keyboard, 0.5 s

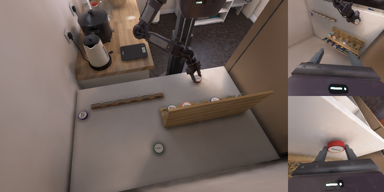R 357 836 618, 44 80 -40, 68 0 73, 58. L 428 319 684, -40 76 -51, 82 54 17, 80. Base. Camera 862, -4 87 50, 100 4 0

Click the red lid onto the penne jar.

R> d51 r65 s63 e2 j1 x10
